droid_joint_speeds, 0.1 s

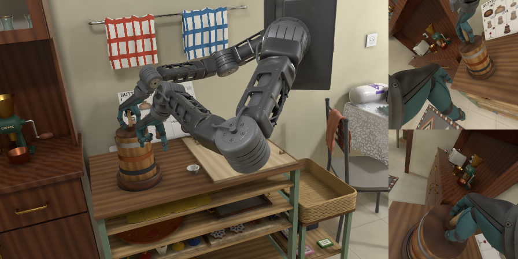R joints 61 3 -68 65 27 -69 53, 657 65 252, 1 1 -100, 99 12 1, 35, tips 15 20 125, 24 71 126, 6 70 125, -10 43 56. L joints 10 60 -24 129 38 -69 38, 462 260 268, -1 -1 -100, -99 17 1, 55, tips 15 1 125, 15 -94 126, 6 -44 74, -10 -40 66. Torso joints 537. Base. Camera -45 1188 749, 33 -86 -38, -94 -32 -8

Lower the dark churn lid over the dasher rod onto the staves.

[0.00, 0.00, 0.00, 0.00, 0.00, 0.00, 0.00, 0.54, -0.001, -0.037, 0.001, 0.001, 0.039, 0.001, 0.000, 0.039, 0.001, 0.000, -0.005, 0.010, 0.00, 0.00, 0.00, 0.00, 0.00, 0.00, 0.00, 0.43, 0.000, 0.000, 0.000, 0.000, 0.000, 0.000, 0.000, 0.000, 0.000, 0.000, 0.000, 0.000, 0.000, 0.000, 0.000, 0.00]
